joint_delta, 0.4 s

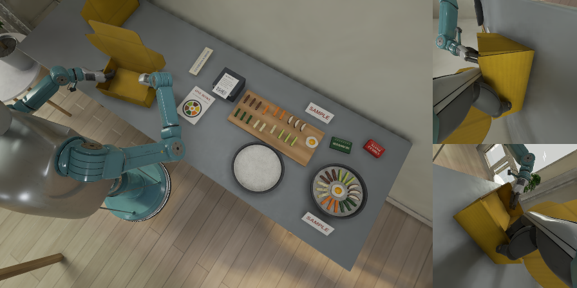R joints 32 30 -29 97 68 -68 -68, 502 -137 64, 34 9 -94, 1 99 10, 4, tips 15 35 124, 19 53 125, 4 54 125. L joints 16 25 -28 106 43 -43 -81, 509 110 44, 77 -1 -64, 1 100 -1, 5, tips 11 -37 122, 21 -56 124, 5 -57 124. Torso joints 322. Base. Camera 63 -655 1066, 24 12 -96, 31 -95 -5

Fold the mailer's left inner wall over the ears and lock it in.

R502499500497500500500496t505529487i500482491m500493496 L499497493481495512489495t505495499i500503499m500501500 B500500500
